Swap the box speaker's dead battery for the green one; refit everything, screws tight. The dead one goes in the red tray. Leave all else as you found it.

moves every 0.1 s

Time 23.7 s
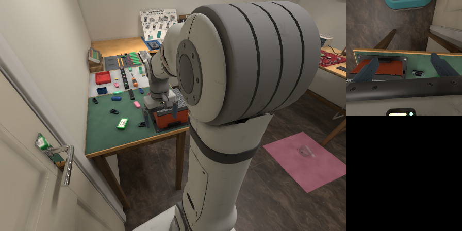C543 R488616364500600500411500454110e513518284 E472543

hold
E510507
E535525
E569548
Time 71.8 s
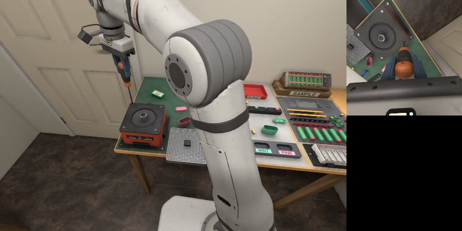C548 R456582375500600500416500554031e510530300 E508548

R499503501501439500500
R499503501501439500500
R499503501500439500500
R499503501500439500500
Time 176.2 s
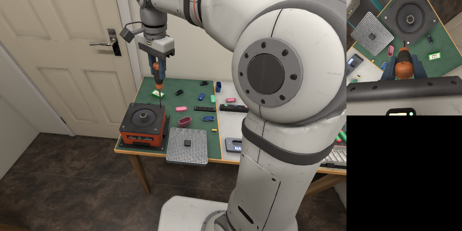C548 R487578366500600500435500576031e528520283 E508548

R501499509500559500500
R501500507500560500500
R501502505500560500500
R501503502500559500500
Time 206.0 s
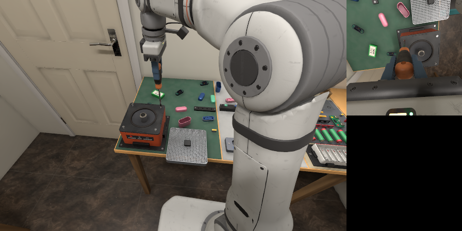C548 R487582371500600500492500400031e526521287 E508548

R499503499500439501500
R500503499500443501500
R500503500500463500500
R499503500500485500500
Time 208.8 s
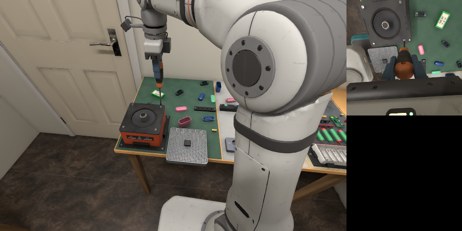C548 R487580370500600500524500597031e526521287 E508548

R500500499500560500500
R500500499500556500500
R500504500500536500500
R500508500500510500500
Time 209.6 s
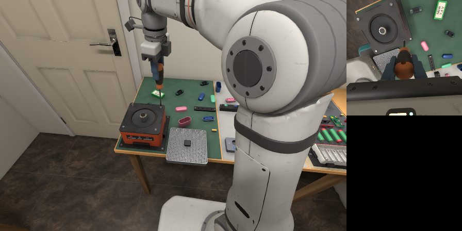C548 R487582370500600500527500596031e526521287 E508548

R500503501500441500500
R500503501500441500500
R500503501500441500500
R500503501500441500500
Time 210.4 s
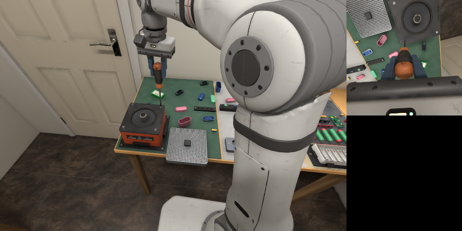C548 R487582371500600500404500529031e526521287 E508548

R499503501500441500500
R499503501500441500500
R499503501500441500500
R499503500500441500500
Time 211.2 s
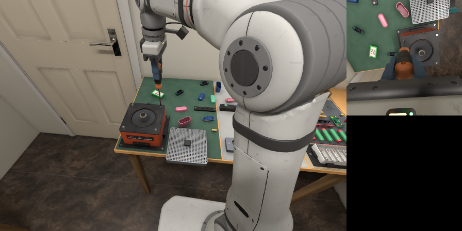C548 R487582371501600500489500401031e526521287 E508548

R499503500500441501500
R500503500500441501500
R500503500500442500500
R500503499500442500500
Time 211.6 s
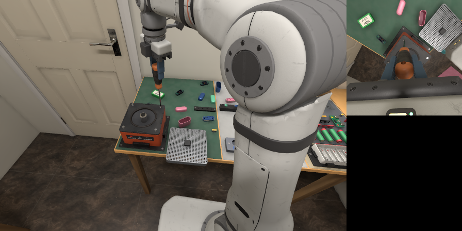C548 R487582371500600500566500425031e526521287 E508548

R500503499500441500500
R500503500500441500500
R500503500500441500500
R500503500500445500500
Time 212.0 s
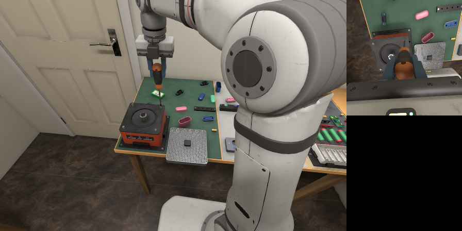C548 R487582370500600500600500497031e526521287 E508548

R501503500500464500500
R500503500500485500500
hold
hold
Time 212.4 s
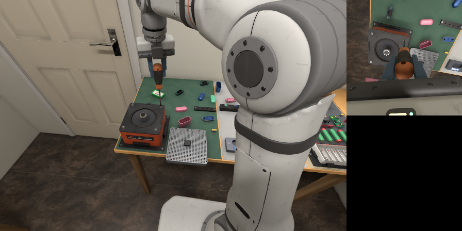C548 R487582370500600501598500519031e526521286 E508548

R500497501499499500500
R501490501499500500500
R507483501501503500500
R516482500503508500500
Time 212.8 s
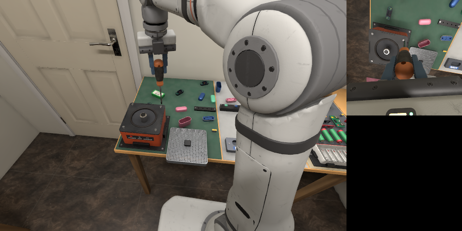C548 R488578370500600500599500517031e527521286 E508548

R533488501505517500500
R548497503506526500500
R557501503507530500500
R559502503508531499500
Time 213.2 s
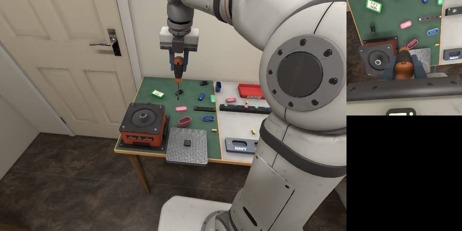C548 R505576371501600508599500485031e533518278 E508548

R559502503508531497500
R559502503508531496500
R559502503507531495500
R560502502506531495500
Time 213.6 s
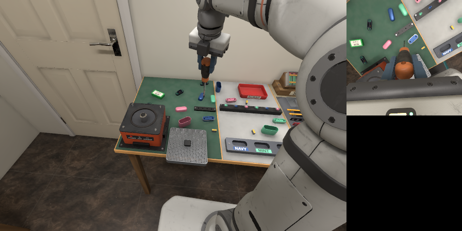C548 R533577372513598517579500439031e538516271 E508548

R561502502506531494500
R561502501505531493500
R560502500505531493500
R560502500504531492500
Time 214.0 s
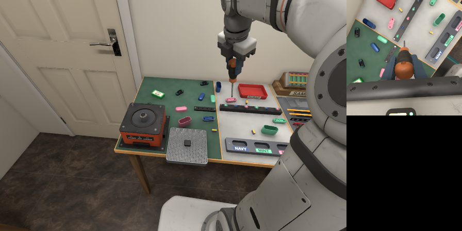C548 R558578372528595515545501411031e540516270 E508548

R561502500503531492500
R560503500502531492500
R558507499501532491500
R553514498500532491500
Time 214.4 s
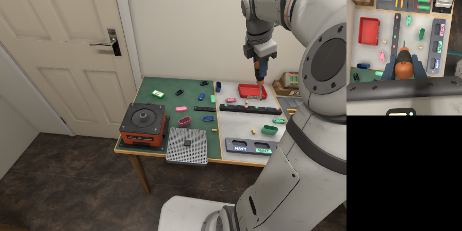C548 R582580371543590501502500400031e543518278 E508548

R540529499500522493500
R526543500500510496500
R511550500
R503550500
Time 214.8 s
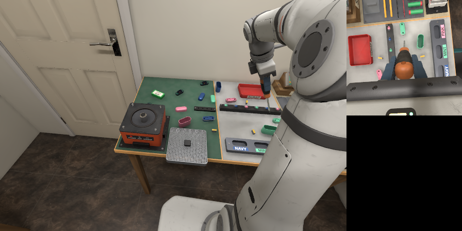C548 R591598371547588494487500401031e546520286 E508548

R500540500
R499527500
R499513500
hold
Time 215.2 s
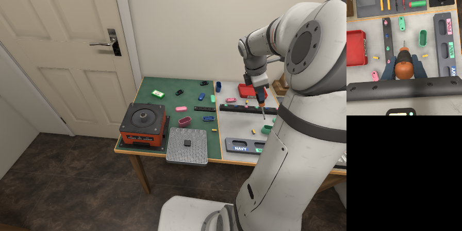C548 R591608371547588494487500401031e547521290 E508548

hold
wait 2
R494506500500500502507
R487512501500500504500
R480520502500500506500
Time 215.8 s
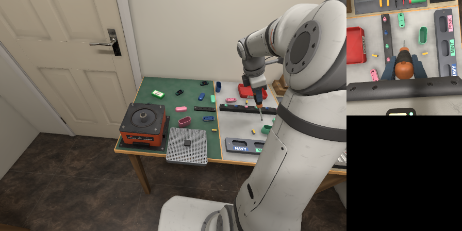C548 R589610371544590494487500401031e546521291 E508548

R474525503501500508500
R471534504502501513507
R473534504502501515500
R474533502502500517500
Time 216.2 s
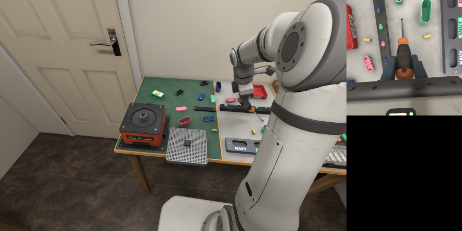C548 R579620372534594495486500401032e546523294 E508548

R476533502502500517500
R481533502502500517500
R486530502502500515500
R492523501502500511500
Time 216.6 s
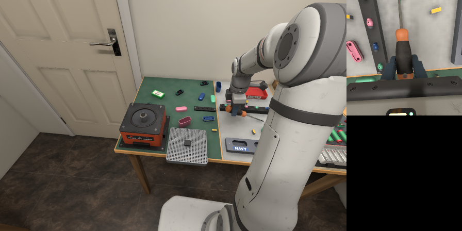C548 R570635374509600499487500401032e549525299 E508548

R494517500501500507500
R496513500500500505500
R497513500
R498513500500500502500
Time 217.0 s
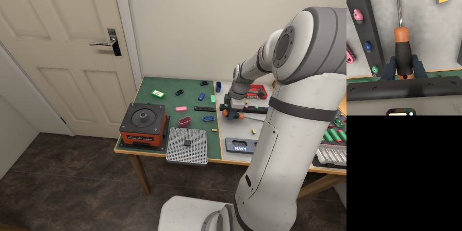C548 R568642374502600499487500401032e550527303 E508548

R497511500501500502500
R498507500
hold
hold
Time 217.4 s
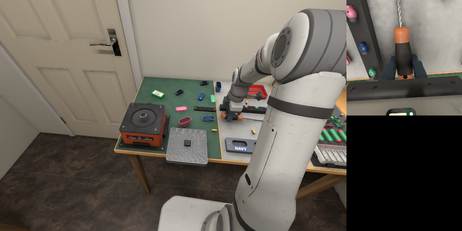C548 R567645374501600500487500401031e550527304 E508548

R500500500500500501511
hold
hold
hold
hold
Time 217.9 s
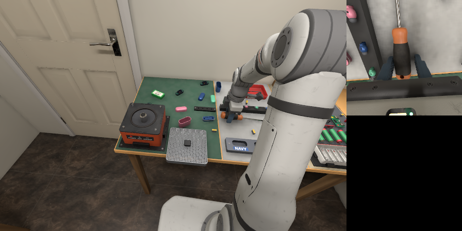C548 R567645374500600500487500401042e551528304 E508548

hold
R500498500
R500491500
R500480500
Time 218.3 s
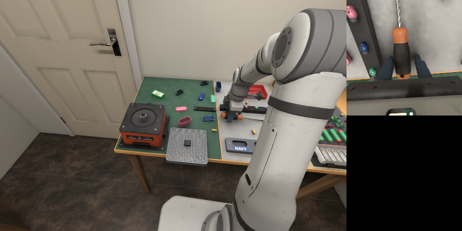C548 R567644374500600500487500401042e550527303 E508548

R500465500
R499453500
R497446499
R492447498
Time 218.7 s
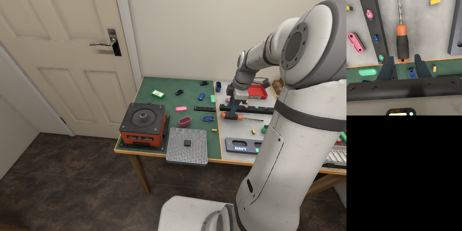C548 R567626374500600501487501401042e548523294 E508548

R476458495
R459471493
R448485491
R445493489
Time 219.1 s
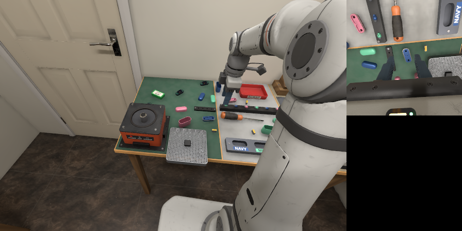C548 R552613372500600501487501401042e543520286 E508548

R444496489
R443496489
R443496489
R443496489
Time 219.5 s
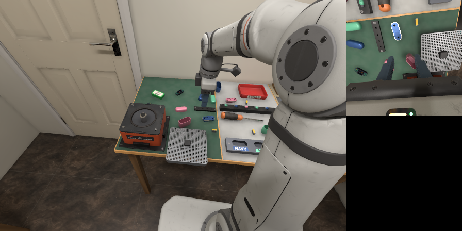C548 R532611368501600500487501401042e538518281 E508548

R443496490499499501500
R443497490
R443497490
R443496489
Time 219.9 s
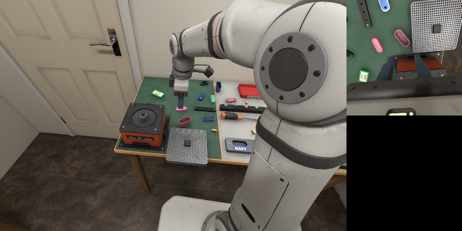C548 R505609363500600500488500401042e532519281 E508548

R443496489
R444496490
R445497490
R449497491
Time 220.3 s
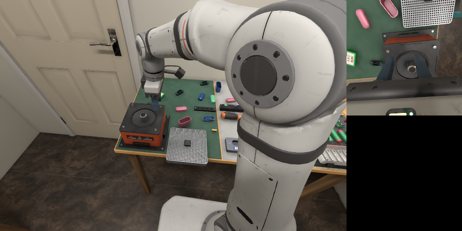C548 R485608360500600500488500401042e525520283 E508548

R460497492
R472498495
R486499498
hold
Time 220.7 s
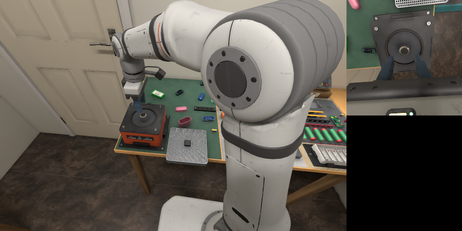C548 R469607357500600500488500401042e521521285 E508548

hold
hold
R500507500
R500515500501499500500
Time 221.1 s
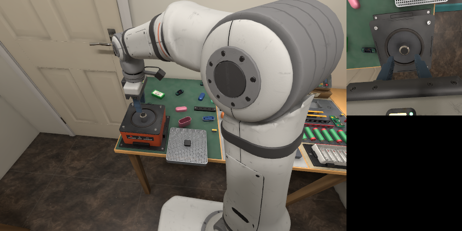C548 R469608357500600500488500401042e520522285 E508548

R500523500
R500526500
R500526500
R500522500
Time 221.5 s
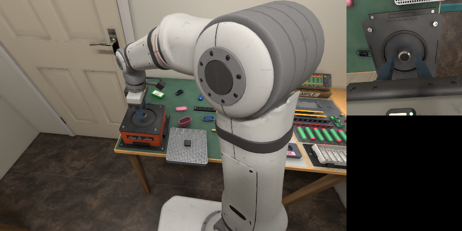C548 R469618357500600500488500401042e519523288 E508548

R501518499
R501515499
R500509500
R500503500
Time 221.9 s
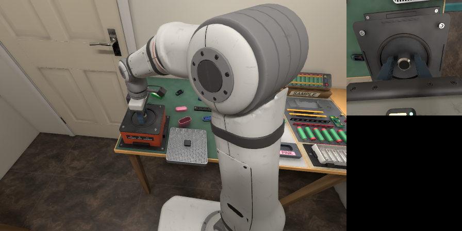C548 R469624357500600500488500401042e517524289 E508548

hold
R500500500500500500460
R500500500500500500460
R500500500500500500460
R500500500500500500462
